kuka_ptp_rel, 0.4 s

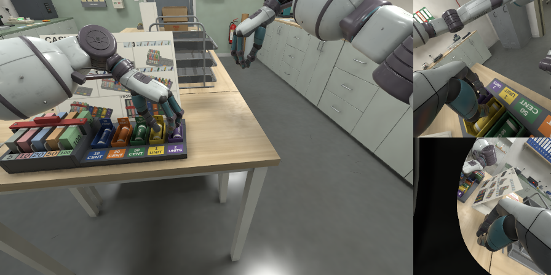R joints 134 30 -77 44 119 -95 -69, 927 -234 173, -1 0 -100, 0 100 0, 0, tips 21 52 153, 30 67 155, 6 67 154. L joints 120 42 -75 92 126 -77 -62, 717 65 60, -6 -16 -99, 34 93 -17, 26, tips 21 -36 153, 30 -82 154, 6 -82 154. Torso joints 269. Base. Head -7 39. Camera 266 -11 369, 78 -9 -62, -12 -99 0

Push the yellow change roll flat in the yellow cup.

R: PTP_REL {A1 0.08, A2 0.12, A3 0.03, A4 0.19, A5 0.02, A6 -0.01, A7 0.10}
R: GRIP(0.5)
L: PTP_REL {A1 0.79, A2 -0.31, A3 0.08, A4 0.05, A5 0.29, A6 -0.16, A7 0.74}
L: GRIP(28.7)
